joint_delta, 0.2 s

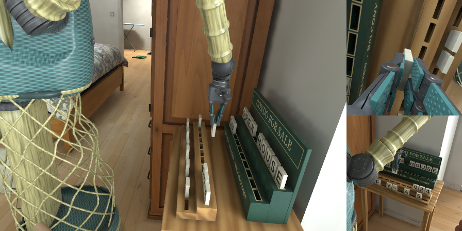R joints 123 29 23 107 116 36 -32, 708 -238 183, 1 4 -100, -98 19 0, 12. Torso joints 771. Base. Camera 406 -1099 581, 13 91 -40, 99 -12 6

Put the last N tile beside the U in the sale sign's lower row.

R465481533445519504485496 T501 B500500500
